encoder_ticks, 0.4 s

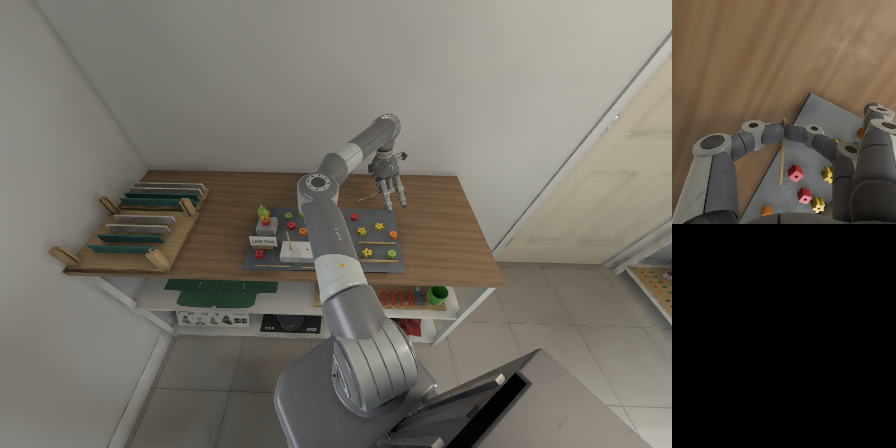R joints 10 84 -88 62 43 107 85, 565 -489 82, -10 -7 -99, -98 20 8, 0, tips 0 -12 158, 30 109 169, 0 10 160, -30 109 169. Torso joints 702. Base. Head -33 49. Camera 6 114 789, 55 -36 -75, -55 -84 0
2166,3003,1052,2749,2534,3270,3020,0,0,-12,158,30,109,169,0,10,160,-30,109,169,702,0,0,2048,1671,2605

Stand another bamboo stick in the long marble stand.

2061,2948,1017,2879,2536,3152,2878,0,0,-9,156,30,110,168,0,5,158,-30,110,168,702,0,0,2048,1672,2605
